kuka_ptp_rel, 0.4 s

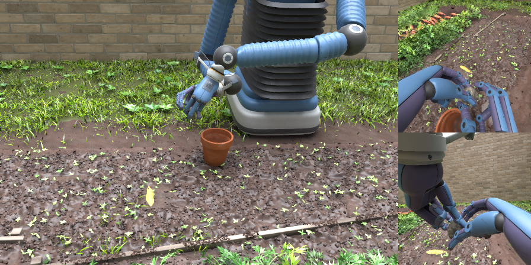R joints 12 13 -2 119 -66 -72 125, 612 -480 312, 75 -43 -50, -22 -88 43, 60, tips 15 4 143, 24 79 143, 6 79 142, -9 32 71. L joints 91 -10 -91 75 -130 56 -101, 614 -481 321, -41 -33 -85, -88 39 27, 23, tips 15 -26 145, 24 -59 142, 6 -68 142, -9 -36 57. Torso joints 18. Camera 1914 -560 896, -89 8 -46, 8 100 2

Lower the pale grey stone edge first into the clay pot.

R: PTP_REL {A1 -2.59, A2 1.84, A3 1.08, A4 0.36, A5 2.53, A6 2.29, A7 -0.75}
R: GRIP(60.4)
L: PTP_REL {A1 2.03, A2 0.94, A3 1.19, A4 0.40, A5 2.43, A6 0.25, A7 -2.64}
L: GRIP(8.1)
